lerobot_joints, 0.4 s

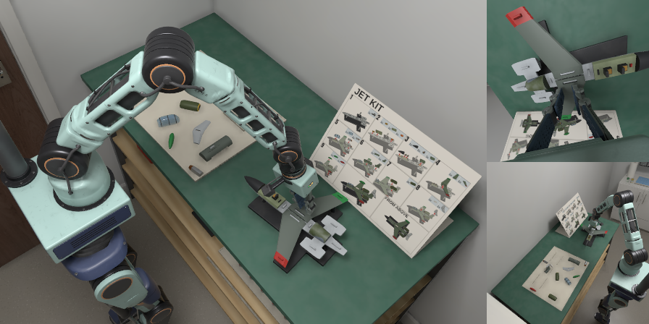R joints 38 40 2 104 -1 21 -43, 488 -329 100, 22 -14 -96, -11 98 -17, 22. Torso joints 455. Base. Camera -74 -754 1203, 38 47 -80, 78 -62 0
{"j1.pos": 38.1, "j2.pos": 40.1, "j3.pos": 2.4, "j4.pos": 104.0, "j5.pos": -1.2, "j6.pos": 20.8, "j7.pos": -43.1, "grip.pos": 16, "t1.pos": 455.3, "forward.pos": 0.0, "left.pos": 0.0, "turn_left.pos": 0.0}

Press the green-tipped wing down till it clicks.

{"j1.pos": 38.1, "j2.pos": 40.7, "j3.pos": 2.4, "j4.pos": 104.0, "j5.pos": -1.2, "j6.pos": 20.1, "j7.pos": -43.1, "grip.pos": 0, "t1.pos": 455.3, "forward.pos": 0.0, "left.pos": 0.0, "turn_left.pos": 0.0}
